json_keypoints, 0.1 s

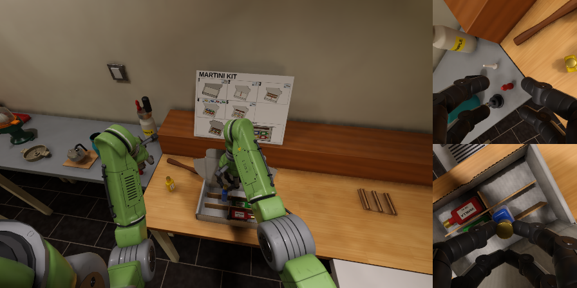R 510 28 999, -13 7 -99, 49 87 0, 13, tips 18 -14 147, 18 15 146, -18 5 146, -18 -6 146. L 534 365 1088, 54 20 -82, -57 -63 -53, 33, tips 18 25 147, 18 -25 147, -18 -25 147, -18 25 146. Base. Camera 114 14 1632, 69 11 -72, 15 -99 0
{"right": {"points": [524.6, 19.7, 1117.7, 501.5, 13.8, 999.0, 517.6, 42.2, 998.9], "thumb": [18.4, -14.0, 146.6], "index": [18.4, 14.5, 146.3], "middle": [-18.4, 4.8, 145.9], "ring": [-18.4, -5.8, 145.8]}, "left": {"points": [469.8, 341.4, 1185.8, 519.1, 348.7, 1073.4, 549.6, 382.2, 1101.6], "thumb": [18.4, 24.7, 146.6], "index": [18.4, -24.7, 146.5], "middle": [-18.4, -24.7, 146.5], "ring": [-18.4, 24.6, 146.5]}, "base": [0.0, 0.0, 0.000]}

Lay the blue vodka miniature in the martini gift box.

{"right": {"points": [524.6, 19.4, 1115.0, 504.8, 19.0, 996.3, 514.6, 36.4, 996.3], "thumb": [18.4, 0.2, 140.7], "index": [18.4, -6.2, 137.4], "middle": [-18.4, -12.5, 136.9], "ring": [-18.4, 11.6, 136.8]}, "left": {"points": [469.7, 341.3, 1185.8, 518.9, 348.6, 1073.3, 549.6, 382.3, 1101.8], "index": [18.4, -25.2, 146.9], "middle": [-18.4, -25.2, 146.9], "ring": [-18.4, 25.1, 146.9]}, "base": [0.0, -0.1, 0.000]}
